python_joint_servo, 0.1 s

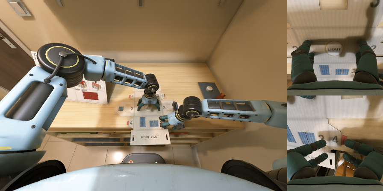R joints 78 63 -108 133 -110 59 -18, 310 -140 2, -1 25 -97, 2 -97 -26, 36, tips 19 -26 110, 19 27 111, -19 26 110, -19 -26 110. L joints 101 1 -124 86 -75 58 -12, 426 -33 13, 0 0 -100, 1 -100 0, 112, tips 19 66 132, 19 -66 131, -19 -66 131, -19 66 131. Torso joints 664. Base. Head 0 54. Camera 123 -1 555, 59 0 -81, 0 -100 0
right.servo_j([1.362, 1.095, -1.891, 2.329, -1.916, 1.036, -0.313])
right.gripper.move(0.036)
right.move_thumb(0.019, -0.026, 0.110)
right.move_index(0.019, 0.027, 0.111)
right.move_middle(-0.019, 0.026, 0.110)
right.move_ring(-0.019, -0.026, 0.110)
left.servo_j([1.755, 0.022, -2.156, 1.503, -1.312, 1.012, -0.210])
left.gripper.move(0.112)
left.move_thumb(0.019, 0.066, 0.132)
left.move_index(0.019, -0.066, 0.131)
left.move_middle(-0.019, -0.066, 0.131)
left.move_ring(-0.019, 0.066, 0.131)
torso.move(0.664)
base.move(0.000, 0.000, 0.000)
head.move(-0.001, 0.941)

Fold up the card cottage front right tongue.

right.servo_j([1.366, 1.086, -1.884, 2.324, -1.897, 1.038, -0.320])
right.gripper.move(0.037)
left.servo_j([1.736, 0.012, -2.162, 1.484, -1.314, 1.008, -0.225])
left.gripper.move(0.101)
left.move_thumb(0.018, 0.067, 0.131)
left.move_index(0.019, -0.059, 0.134)
left.move_middle(-0.019, -0.060, 0.133)
left.move_ring(-0.019, 0.063, 0.132)
torso.move(0.663)
